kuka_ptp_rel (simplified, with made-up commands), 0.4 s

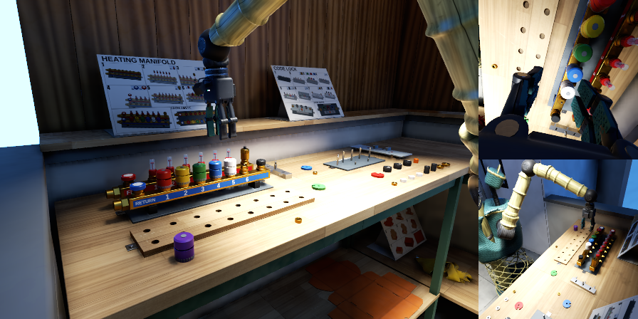R joints 150 -8 -43 96 23 -69 -84, 654 -517 1098, -6 -4 -100, 61 -79 -1, 59. Torso joints 494. Base. Camera 556 281 1218, 6 -97 -25, -100 -6 0

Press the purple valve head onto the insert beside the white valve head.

PTP_REL {A1 1.85, A2 -5.40, A3 6.05, A4 4.90, A5 4.22, A6 2.78, A7 3.87}
GRIP(65.7)
